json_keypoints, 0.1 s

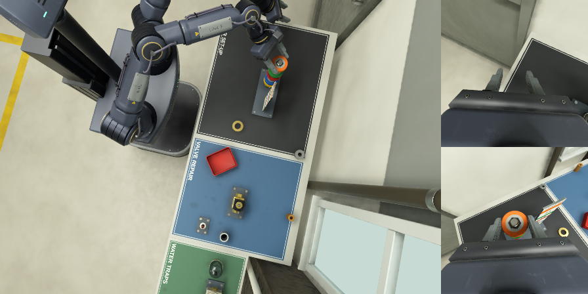R 567 150 248, 66 -27 -70, -38 -92 0, 57. L 563 417 117, 65 27 -71, 39 -92 0, 50. Base. Camera 451 -285 1252, -2 9 -100, 97 23 0
{"right": {"points": [488.2, 183.2, 331.9, 581.9, 185.8, 247.7, 552.5, 114.8, 247.8]}, "left": {"points": [485.0, 384.2, 202.4, 576.6, 384.5, 117.2, 549.2, 449.5, 117.2]}, "base": [0.0, 0.0, 0.000]}

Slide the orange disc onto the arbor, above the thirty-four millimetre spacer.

{"right": {"points": [487.6, 183.3, 321.0, 580.1, 183.1, 236.7, 552.9, 117.7, 236.9]}, "left": {"points": [485.1, 384.2, 202.3, 576.7, 384.5, 117.2, 549.3, 449.5, 117.1]}, "base": [-0.1, 0.0, 0.000]}
